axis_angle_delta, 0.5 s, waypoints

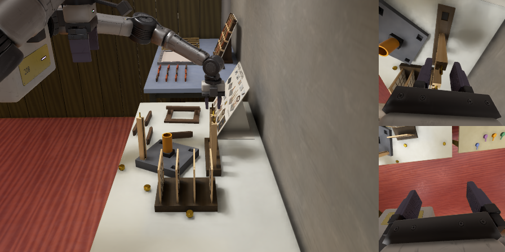R 319 -227 642, 0 0 -100, 9 -100 0, 94. L 637 364 247, 0 -1 -100, 100 1 0, 39. Base. Camera 576 -1031 854, -3 89 -45, 100 2 -2

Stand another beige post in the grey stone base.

right position: 0.0 0.0 0.0; rotation: 0.32 -0.36 -0.88 0.6
left position: -0.1 -0.1 -3.4
